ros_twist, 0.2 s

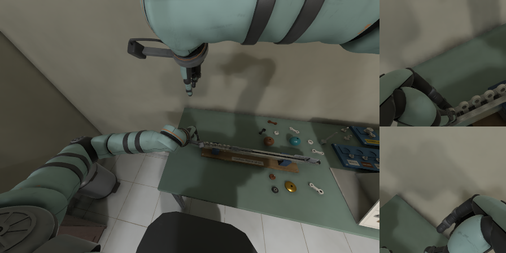R 459 77 336, 0 0 -100, 100 -9 0, 13, tips 13 21 105, 13 58 105, 5 36 62. L 458 57 72, 5 -37 -93, -99 -12 0, 0, tips 13 -34 105, 14 -45 105, 6 -38 53. Base. Head 11 41. Camera 165 18 539, 61 15 -78, 20 -98 -3

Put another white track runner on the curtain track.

right_twist: {linear: {x: 0.000, y: 0.000, z: 0.000}, angular: {x: 0.00, y: 0.00, z: 0.00}}
right_gripper: {position: 0.013}
right_thumb: {thumb_x: 0.000, thumb_y: 0.000, thumb_z: 0.000}
right_index: {index_x: 0.000, index_y: 0.000, index_z: 0.000}
right_middle: {middle_x: 0.000, middle_y: 0.000, middle_z: 0.000}
left_twist: {linear: {x: -0.001, y: -0.021, z: -0.003}, angular: {x: -0.11, y: 0.03, z: 0.00}}
left_gripper: {position: 0.000}
left_thumb: {thumb_x: -0.002, thumb_y: -0.004, thumb_z: -0.007}
left_index: {index_x: 0.000, index_y: 0.000, index_z: 0.000}
left_middle: {middle_x: 0.000, middle_y: 0.000, middle_z: 0.000}
cmd_vel: {linear: {x: 0.000, y: 0.000}, angular: {z: 0.00}}
head: {pan: 0.00, tilt: 0.00}
